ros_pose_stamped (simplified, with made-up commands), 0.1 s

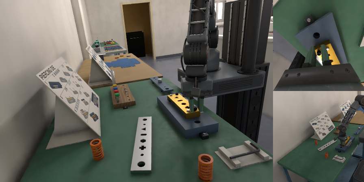R 305 346 79, 0 0 -100, 95 -31 0, 18. Base. Camera 592 870 371, -14 -93 -34, -98 19 -11
pose: {position: {x: 0.3046, y: 0.3461, z: 0.0785}, orientation: {x: -0.811, y: -0.586, z: -0.001, w: 0.001}}
gripper: {position: 0.0179}
base: {forward: 0.0000, left: 0.0000, turn_left: 0.000}

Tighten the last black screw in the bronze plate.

pose: {position: {x: 0.3015, y: 0.3461, z: 0.0784}, orientation: {x: -0.711, y: -0.703, z: -0.001, w: 0.001}}
gripper: {position: 0.0270}
base: {forward: 0.0000, left: 0.0000, turn_left: 0.001}
